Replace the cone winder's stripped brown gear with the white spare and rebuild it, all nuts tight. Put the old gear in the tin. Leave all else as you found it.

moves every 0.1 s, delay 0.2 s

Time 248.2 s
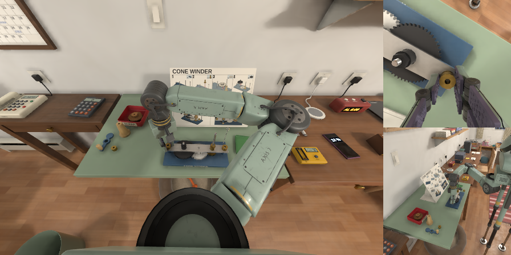C548 R473616327500600500407500464022e561565312 E501549

R500500500500541500500
R500500500500539500500
R500500500500537500500
R500500500500537500500
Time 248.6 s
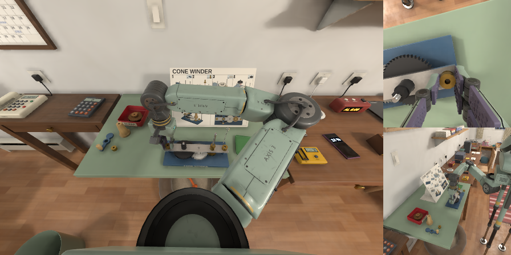C548 R473616327500600500405500532022e562559310 E501549

R500500500500537500500
R500500500500537500500
R500500500500537500500
R500500500500537499500
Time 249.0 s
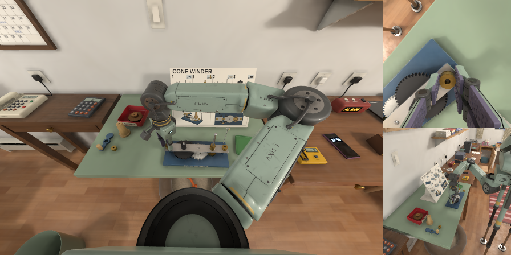C548 R473616327500600500436500577022e562553308 E501549

R500500500500537499500e498494500
R500500500500538500500e502504501
R500500500500537500500
R500500500500536500500e499494498
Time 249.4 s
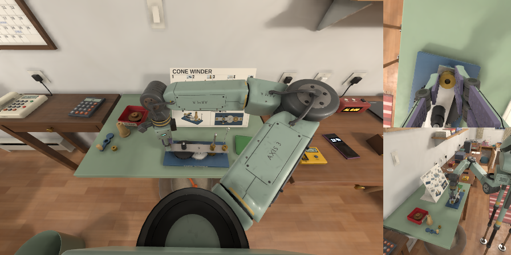C548 R473616327500600500488500599022e561548307 E501549

R500500500500537500500e501504501
R501500500500537500500
R501500500500537500500e499493497
R501501500500537500500e501500499
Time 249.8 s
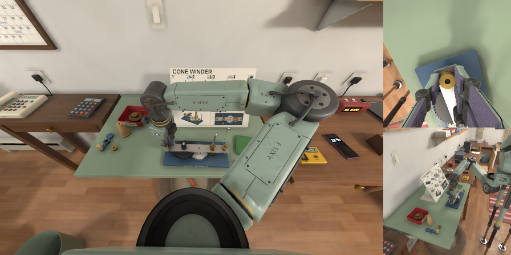C548 R473616327500600500541500591022e561549307 E501549

R501501500500535500500e501507502
R501501500500527499500
R501501500500517499500
R501501500500514500500
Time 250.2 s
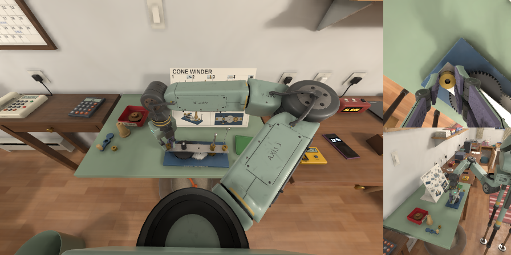C548 R473617327499600500582500558022e561549307 E501549

R500500500500498500500
hold
hold
hold
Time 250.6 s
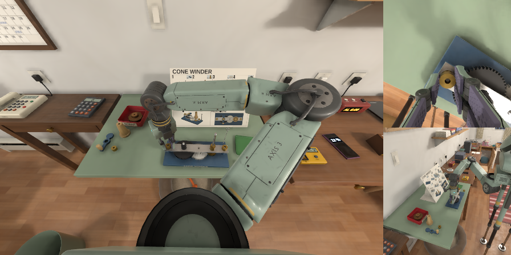C548 R473617327500600500586500551022e561548306 E501549

hold
R500500500500500500490
hold
hold
R500500500500504500500
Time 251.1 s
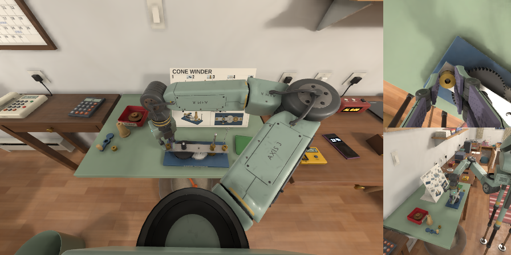C548 R473617327500600500585500552022e561548307 E501549

R500500500500510500500
R500500500500513500500
R500500500500513500500e501504501
R500500500500509500500
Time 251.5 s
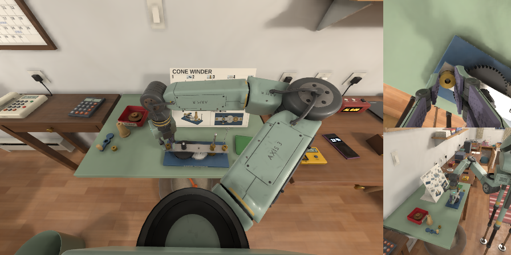C548 R473617327500600500590500544022e561547306 E501549

hold
hold
R500500500500501500511
hold
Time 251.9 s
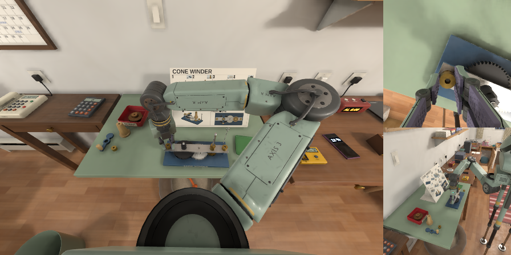C548 R473616327500600500593500536022e561548307 E501549

hold
hold
hold
hold
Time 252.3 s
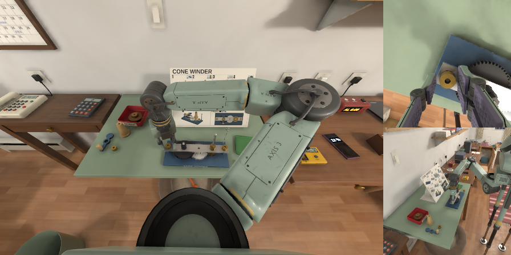C548 R473616327500600500594500535033e561548307 E501549

R500491500
R497483501
R487482503500502500500e489498510
R474486505500503500503e479507524
R458489508500505500500e463504534
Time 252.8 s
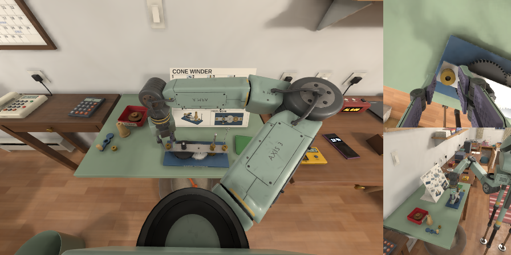C548 R472613327500600500594500535033e560546306 E501549

R446492511500507500504e448495536
R439496512500508500500e441503538
R437499512500509500500e439509535
R437501512500509500500e439505527
